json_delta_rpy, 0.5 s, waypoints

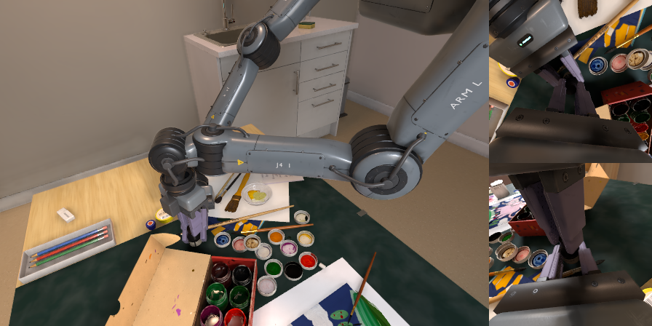R 515 107 18, 4 92 -39, 100 -5 0, 32. L 514 108 58, 1 0 -100, -72 69 0, 21. Base. Camera 402 524 527, -4 -80 -59, -99 11 -7

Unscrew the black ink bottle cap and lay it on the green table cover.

{"right": {"position": {"x": 1.1, "y": -0.6, "z": -0.3}, "rotation": {"roll": 0.1, "pitch": -0.1, "yaw": 0.1}, "grip": 0.00}, "left": {"position": {"x": 0.7, "y": 0.2, "z": 1.3}, "rotation": {"roll": 0.1, "pitch": 0.3, "yaw": 62.7}, "grip": 0.01}, "base": {"forward": -0.2, "left": 0.5, "turn_left": 0.0}}
